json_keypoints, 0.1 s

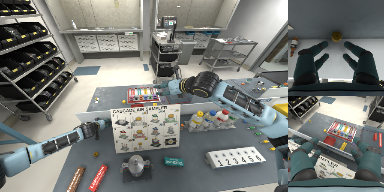R 542 -158 381, 74 34 -58, 42 -91 1, 83, tips 19 -50 131, 19 49 131, -19 49 131, -19 -49 131. L 574 257 57, 70 -3 -71, 5 100 0, 37, tips 18 27 131, 19 -26 131, -19 -27 131, -19 27 131. Base. Camera 136 -8 699, 73 -7 -67, -10 -100 0
{"right": {"points": [452.8, -199.5, 450.8, 519.9, -112.0, 381.1, 563.3, -204.9, 381.6], "thumb": [19.1, -49.5, 131.1], "index": [18.6, 49.2, 131.4], "middle": [-18.6, 49.2, 131.1], "ring": [-18.6, -49.2, 131.0]}, "left": {"points": [489.9, 261.1, 143.1, 575.1, 285.2, 57.3, 572.5, 228.6, 57.5], "thumb": [18.3, 26.5, 131.2], "index": [18.6, -26.3, 131.2], "middle": [-18.6, -26.7, 131.2], "ring": [-18.6, 26.6, 131.0]}, "base": [0.0, 0.0, 0.000]}

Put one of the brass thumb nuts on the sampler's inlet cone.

{"right": {"points": [453.2, -199.8, 450.5, 520.4, -112.3, 380.8, 563.6, -205.0, 381.3], "thumb": [19.1, -49.4, 131.1], "index": [18.6, 49.0, 131.4], "middle": [-18.6, 49.4, 131.1], "ring": [-18.6, -49.4, 131.0]}, "left": {"points": [493.5, 261.9, 114.6, 583.9, 280.0, 34.3, 581.1, 233.5, 34.2], "thumb": [18.3, 21.6, 131.2], "index": [18.6, -21.4, 131.2], "middle": [-18.6, -21.7, 131.2], "ring": [-18.6, 21.6, 131.1]}}
